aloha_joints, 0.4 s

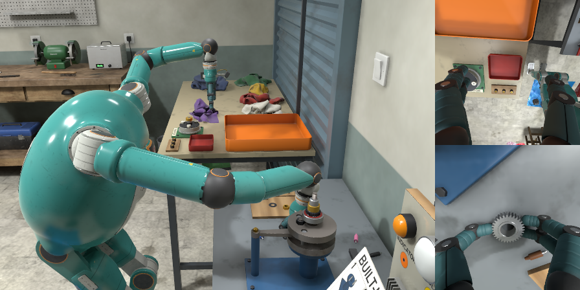R joints 97 44 -72 61 -95 81 68, 635 -182 1, 0 1 -100, -86 50 1, 41, tips 0 -30 130, 12 29 131, -12 28 131. L joints 125 122 -87 109 -72 100 -75, 362 499 252, 1 0 -100, 0 -100 0, 126, tips 0 75 145, 12 -74 147, -12 -74 147. Torso joints 397. Base. Camera 392 -1140 726, -1 92 -38, 100 0 -2
[2.181, 2.123, -1.519, 1.896, -1.264, 1.742, -1.310, 1.00, 0.000, 0.075, 0.145, 0.012, -0.074, 0.147, -0.012, -0.074, 0.147, 1.689, 0.774, -1.255, 1.062, -1.661, 1.418, 1.179, 0.33, 0.000, -0.030, 0.130, 0.012, 0.029, 0.131, -0.012, 0.028, 0.131, 0.397, 0.000, 0.000, 0.000]

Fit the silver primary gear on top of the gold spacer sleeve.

[2.181, 2.123, -1.519, 1.897, -1.264, 1.742, -1.310, 1.00, 0.000, 0.075, 0.145, 0.012, -0.074, 0.147, -0.012, -0.074, 0.147, 1.689, 0.775, -1.255, 1.063, -1.661, 1.418, 1.180, 0.18, 0.000, -0.019, 0.126, 0.012, 0.020, 0.128, -0.012, 0.019, 0.128, 0.397, 0.000, 0.000, 0.000]
